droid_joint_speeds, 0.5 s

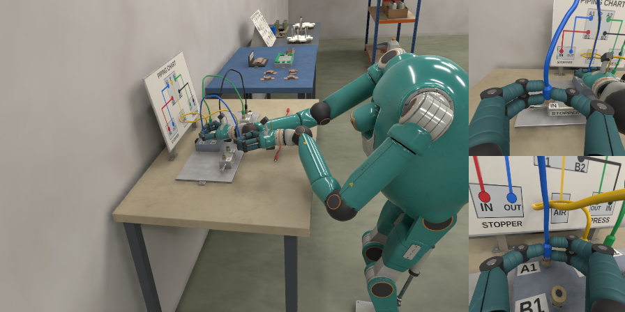R joints 63 10 -26 46 -49 -44 167, 794 -161 932, 96 -27 -12, -26 -96 11, 7, tips 0 -13 129, 12 11 130, -12 12 131. L joints 45 21 -43 110 -28 -68 150, 593 37 991, 99 -9 -15, -9 -100 0, 6, tips 0 13 130, 12 -11 130, -12 -10 131. Torso joints 473. Base. Camera 295 1249 1604, 22 -85 -48, -97 -21 -8

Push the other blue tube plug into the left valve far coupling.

[0.00, 0.00, 0.00, 0.01, 0.00, 0.00, 0.00, 0.77, 0.000, -0.015, 0.001, 0.000, 0.012, 0.002, 0.000, 0.014, 0.002, 0.00, 0.00, 0.00, 0.00, 0.00, 0.00, 0.00, 1.00, 0.000, 0.000, 0.000, 0.000, 0.000, 0.000, 0.000, 0.000, 0.000, -0.001, 0.000, 0.000, 0.000]
